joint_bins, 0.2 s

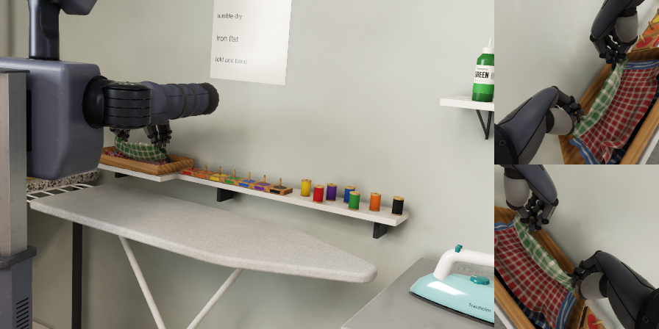R joints 91 9 -100 81 -144 67 -102, 673 45 1057, 32 -6 -94, 94 15 31, 0, tips 18 50 120, 21 60 127, 4 50 123, -13 50 122, -28 51 110. L joints 63 43 -55 83 64 -48 -5, 705 209 1058, 32 -6 -94, -77 56 -30, 0, tips 16 -50 120, 24 -57 126, 5 -53 124, -13 -49 122, -28 -52 110. Torso joints 758. Base. Camera -1102 -988 1403, 92 35 -19, 37 -93 7

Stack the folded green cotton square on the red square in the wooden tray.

126 128 130 126 138 128 124 0 128 128 128 128 128 128 128 128 128 128 128 128 128 128 128 129 128 127 127 133 120 128 0 128 128 128 128 128 128 128 128 128 128 128 128 128 128 128 128 128 128 128
